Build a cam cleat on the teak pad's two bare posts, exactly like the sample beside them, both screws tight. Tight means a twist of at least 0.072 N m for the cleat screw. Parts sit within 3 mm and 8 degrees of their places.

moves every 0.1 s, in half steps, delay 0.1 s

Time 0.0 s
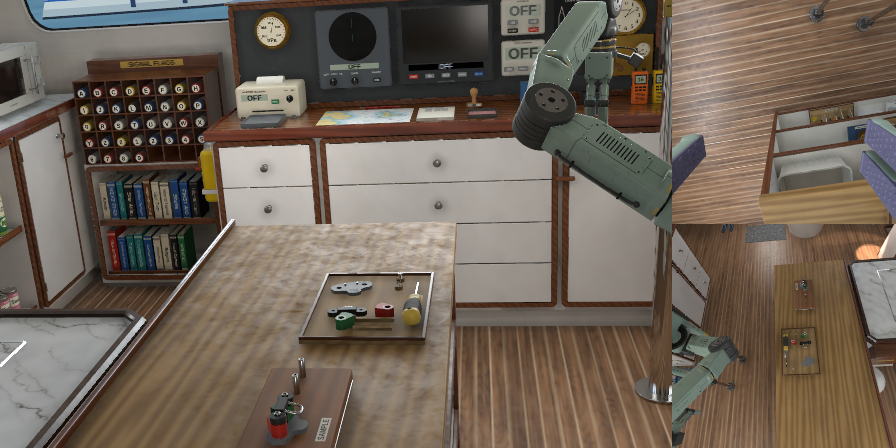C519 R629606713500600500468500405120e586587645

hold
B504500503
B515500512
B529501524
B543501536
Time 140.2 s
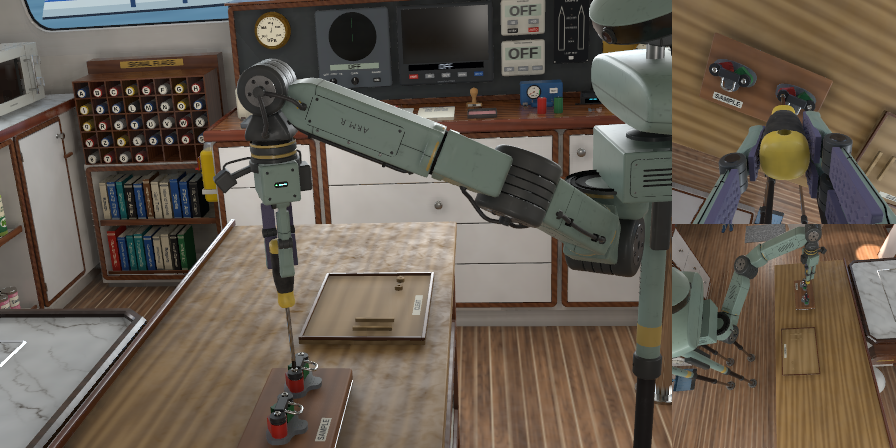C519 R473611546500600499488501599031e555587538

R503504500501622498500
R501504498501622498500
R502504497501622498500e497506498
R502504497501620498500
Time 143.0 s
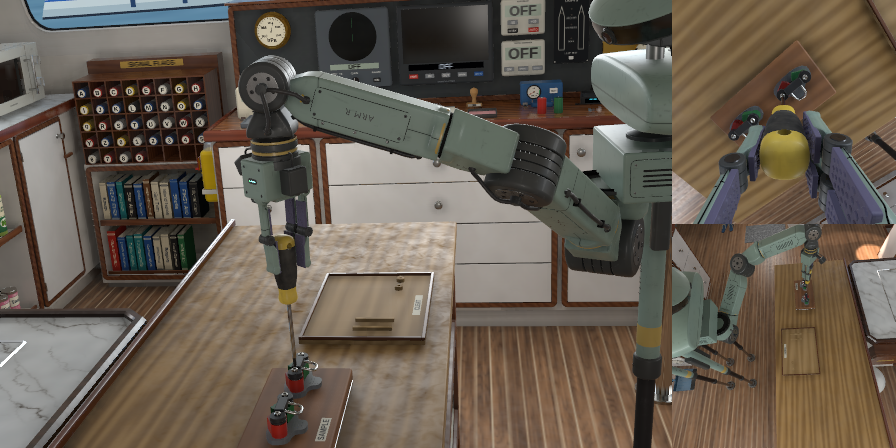C519 R474609545500600500567500574031e558581541

R498500503500382500500e497504500
R497500500499380502500e500500500
R498498499499380502500e497498500
R498500499500380500500e497500500
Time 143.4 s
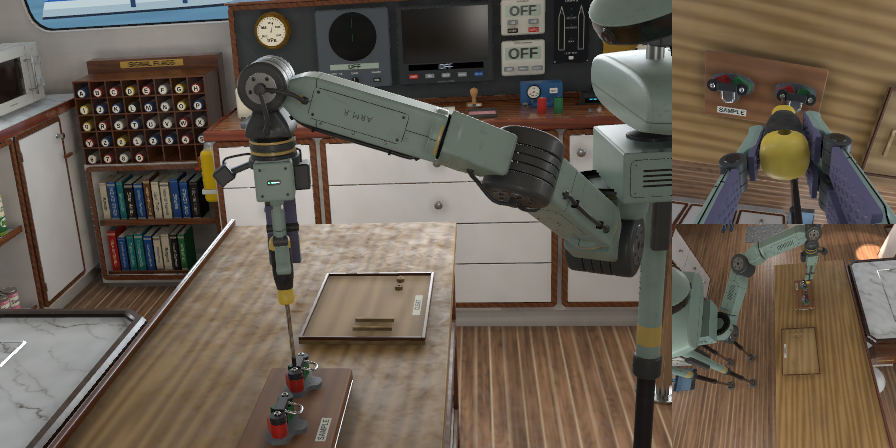C519 R473609546500600500488500599031e557581541

R498500499500382500500e496500502
R498500499500380500500e498500503
R498500499500384500500e499500502
R498500499500382500500e497500500
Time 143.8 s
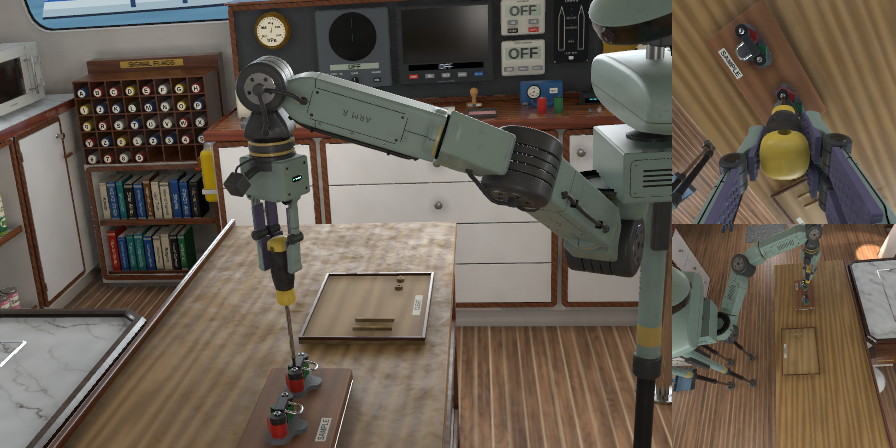C519 R473609545500600500417500555031e556581541

R500500497498390499500e499500502
R501506498498428499500
R500512500500472500500
hold
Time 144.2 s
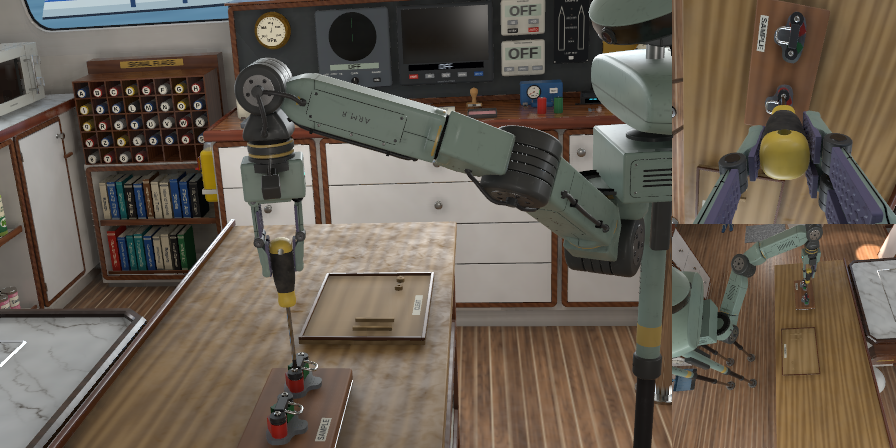C519 R472610545500600500400500496031e556581542

hold
hold
R500504500500548500500
R500504503500596500500
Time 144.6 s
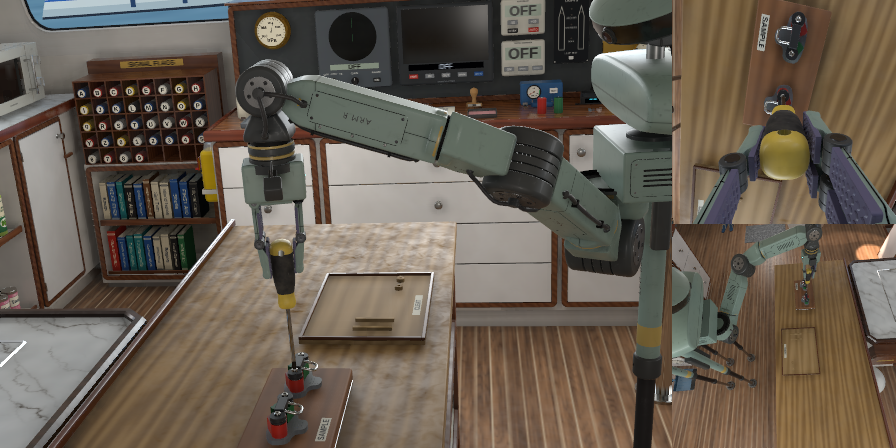C519 R472611545500600500400500497031e557582541

R500504503501620498500
R500504503501622498500
R502504501501620498500
R503504500503620500500
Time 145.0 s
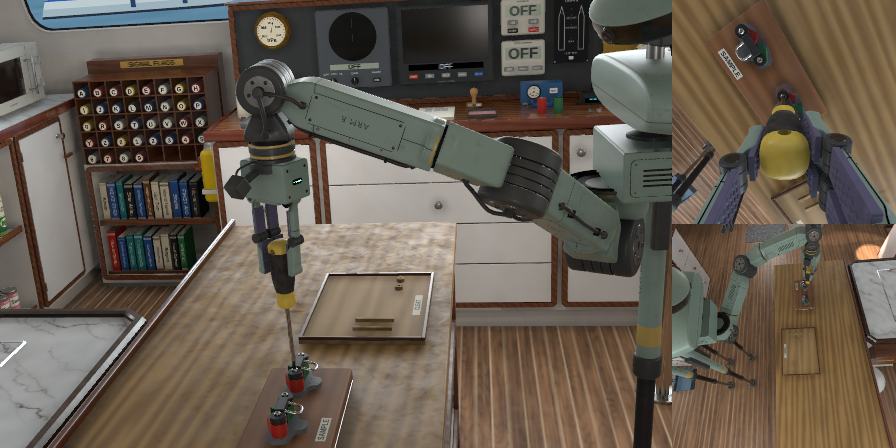C519 R473611546500600499431501572031e555585540

R503504500501622498500
R503504500501622498500
R503504500501620498500
R501504498501622498500
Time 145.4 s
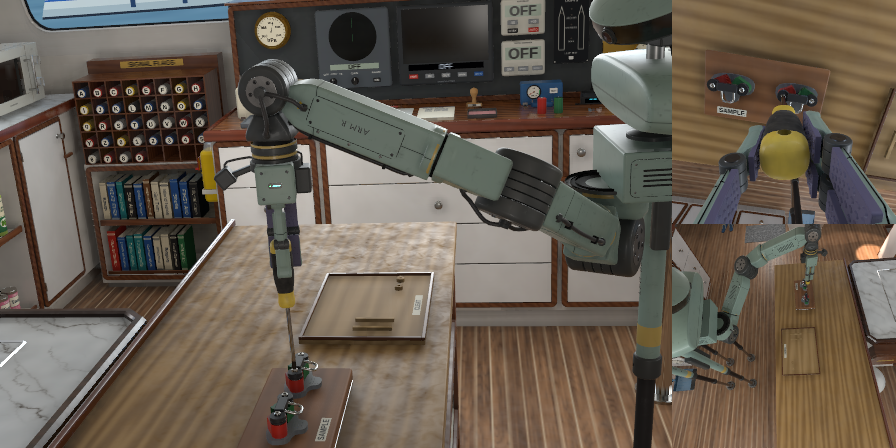C519 R473611546499600499510501600031e555588538

R501504498502620497500
R501504498501622498500e497506498
R501504498501622498500
R501504498501622498500e501500498
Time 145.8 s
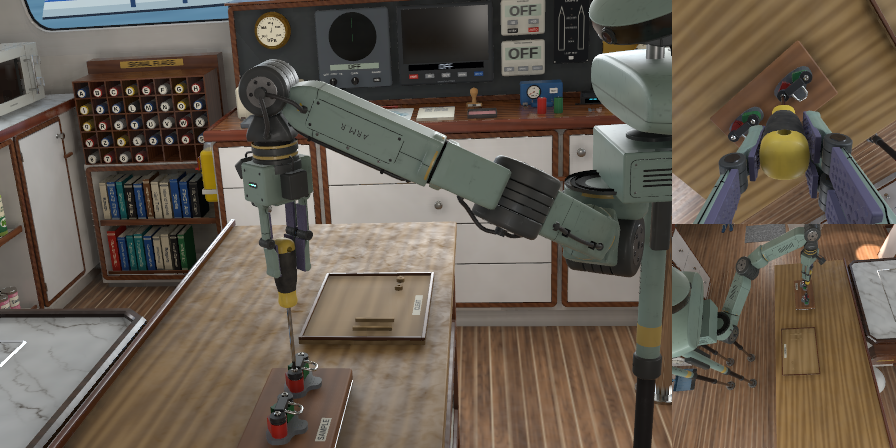C519 R474611545499600500581501558031e554590537

R501504498500620497500
R500504497500620497500e499500502
R500504497500620497500e499500502
R500504497501620498500e499498502
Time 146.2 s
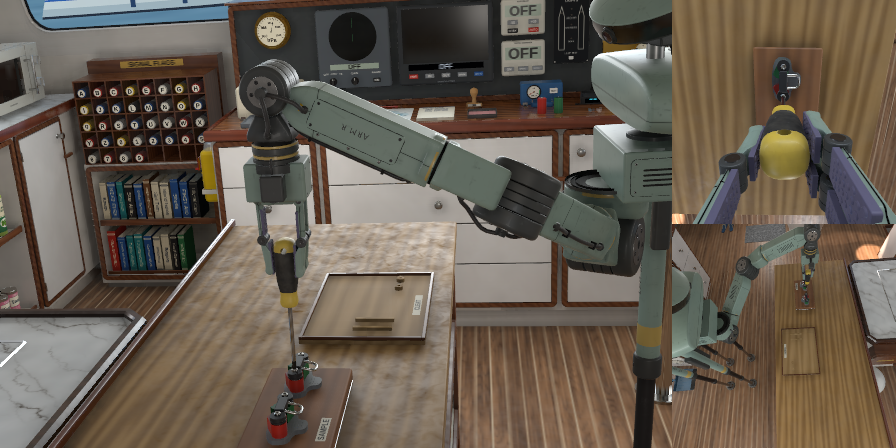C519 R473611545500600500597500477031e554591536

R500504497501622498500
R498504499500622497500e498500503
R498504499500622497500
R498504499498612499500e499498502
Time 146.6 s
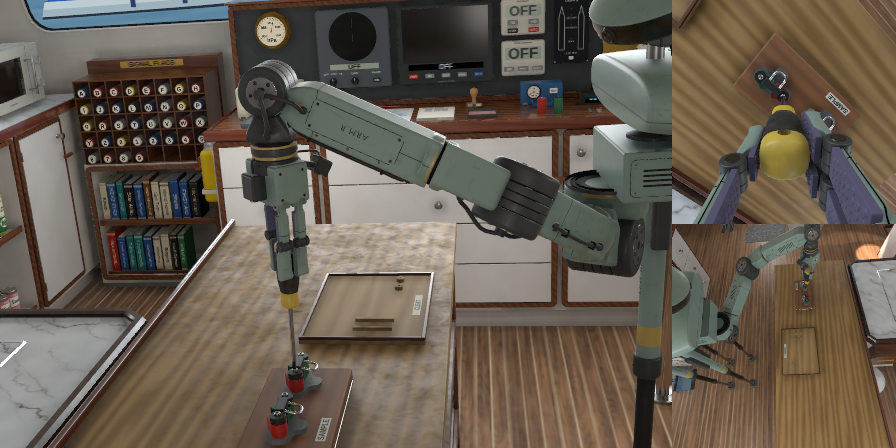C519 R473611545500600500546500411031e553591537

R498498499500576500500
R498492499500524500500e501486508
R500490500498460499500e503480510
R502492501497410500500e508480506
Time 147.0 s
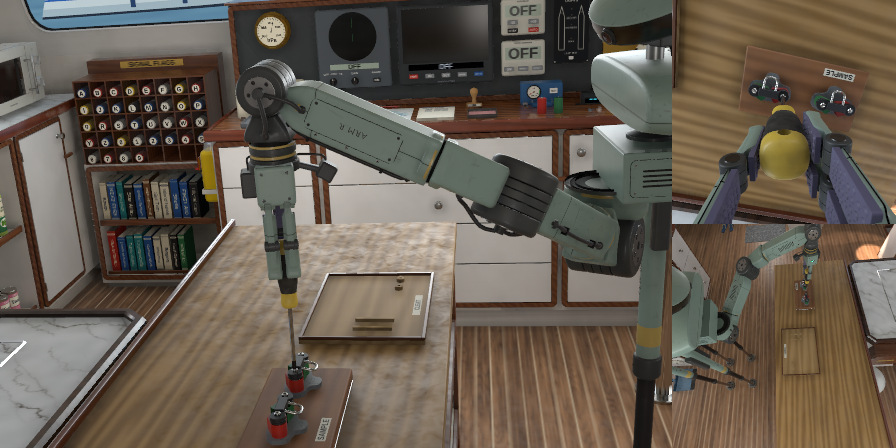C519 R473610544500600500510500400031e553590537

R503498502499386502500e510484503
R503500500500382500500
R502500501502382501500
R502498501500380500500
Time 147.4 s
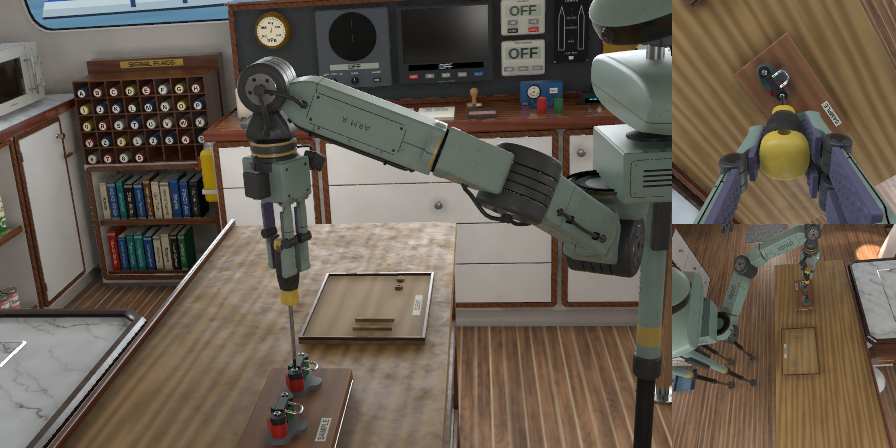C519 R473610544500600500579499438031e555586539

R502498501500382500500
R500500503499384502500
R500500503499380502500
R500500503500380500500
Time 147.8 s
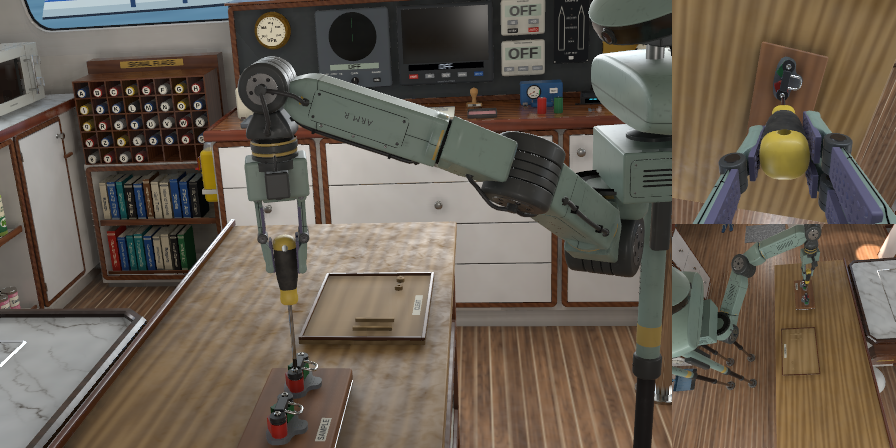C519 R474610545500600499598500519031e557583540

R499498502500382500500e502496504
R498500503499382502500
R498500503499382502500e498502499
R499498502500380500500
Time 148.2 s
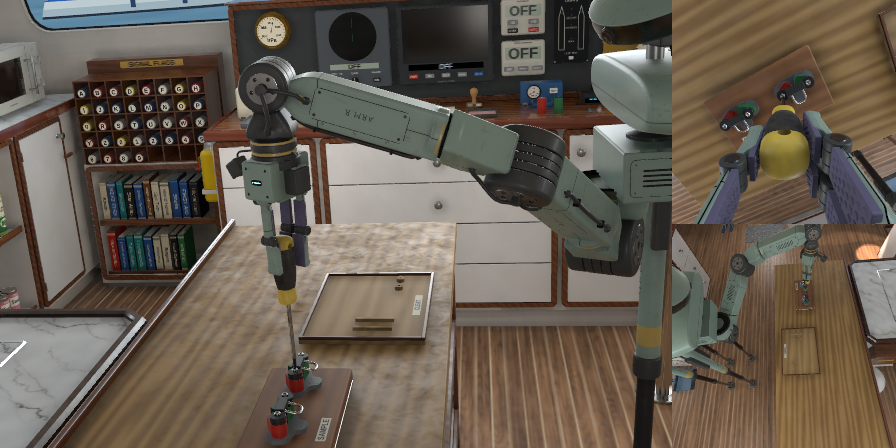C519 R473610546500600499550501586031e557581541

R497500500500380500500e494504501
R498500499500382500500
R498500499499382502500e497502500
R498498499499380502500e497502500
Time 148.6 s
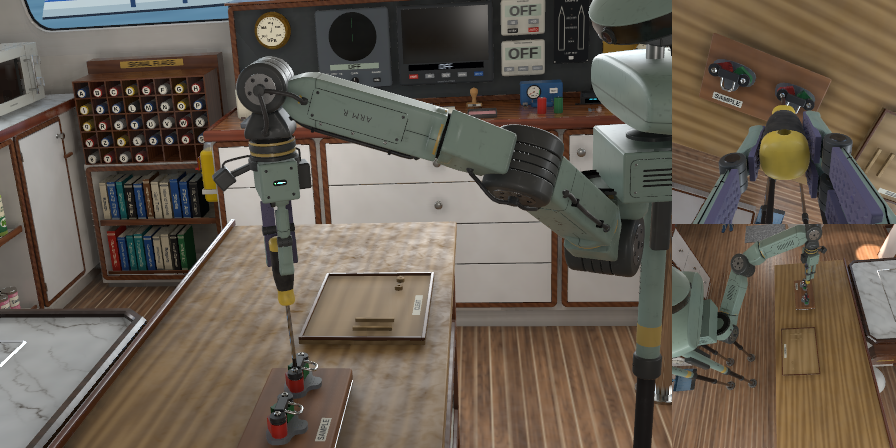C519 R473610546500600500467500594031e557581541

R497500500500382500500e496504499
R498500499500382500500e497500500
R500500497500384500500e499500502
R500500497500388500500e500500500
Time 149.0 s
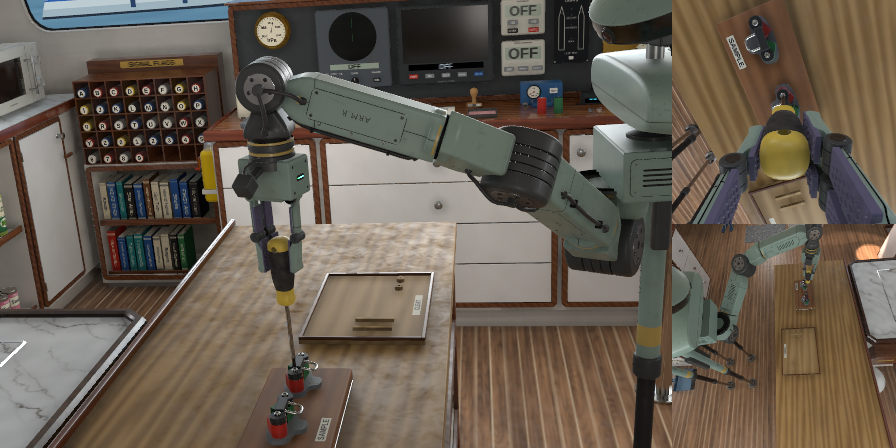C519 R472610545500600500408500538031e556581541

R500506497500426500500
R500512500500478500500
R500510500500540500500
R500504503500586500500
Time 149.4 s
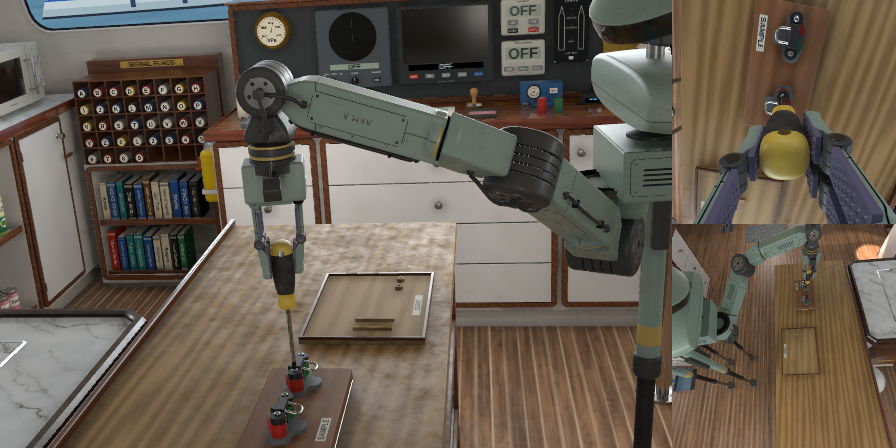C519 R473611545500600500400500501031e557582541

R500504503501606498500
R502504501501612498500
R502504501501614498500
R502504501501612498500
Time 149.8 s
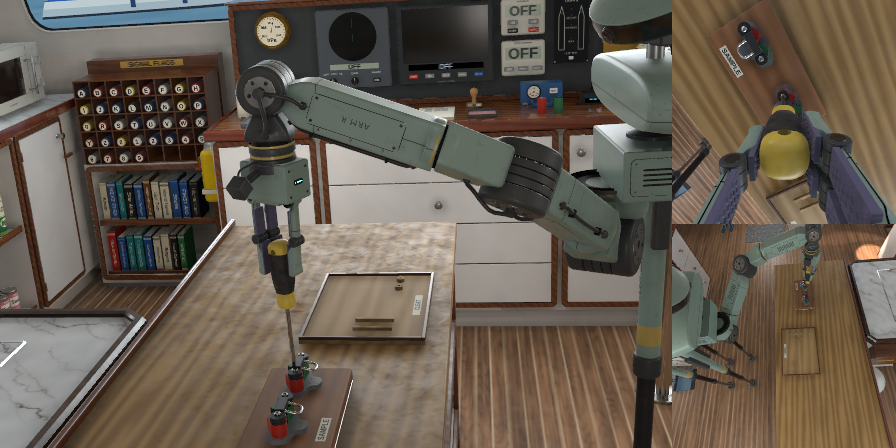C519 R473611546500600499428500569031e556584539

R502504501501612498500
R503504500501614498500
R503504500501612498500
R503504500501614498500
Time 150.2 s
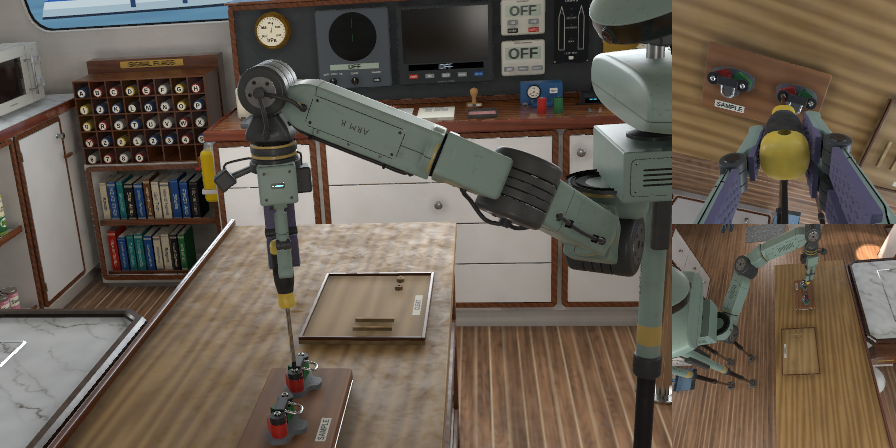C519 R473611546500600499499501600031e555588538

R501504498502612497500
R501504498502608497500
R501504498501570498500
hold
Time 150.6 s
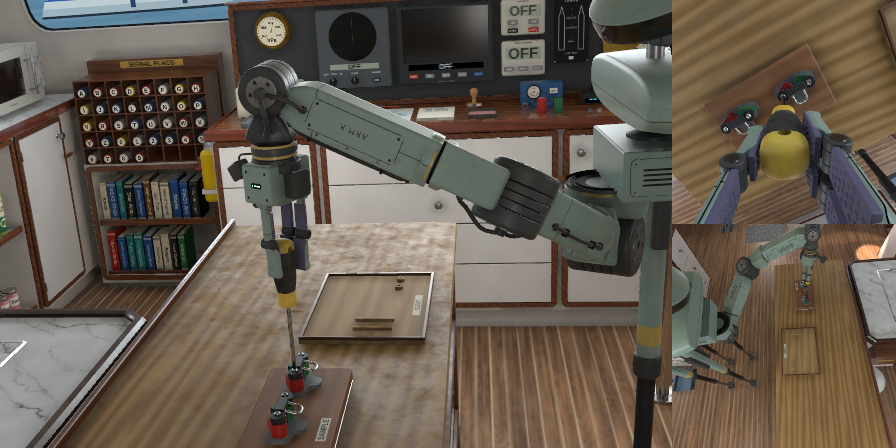C519 R473611545500600499567501574031e553591537

hold
hold
R501504498501550498500e502498501
R501504498501590498500
